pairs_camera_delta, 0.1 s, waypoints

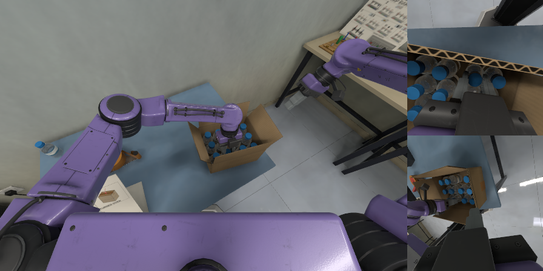R 335 -118 603, -46 55 70, 85 3 53, 0. L 108 71 689, 7 69 72, -96 24 -14, 30. Base. Head 0 60. Camera 757, 0 -50 -87

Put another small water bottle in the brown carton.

R: position x=+0 y=+0 z=+0 rotation rx=+0.1 ry=-0.4 rz=-0.3 | L: position x=+0 y=+4 z=+6 rotation rx=+0.2 ry=-0.2 rz=-0.2 grip=+10 | base forward=+0 left=+0 turn_left=+0.0 | head pan=-0.2 tilt=-0.2
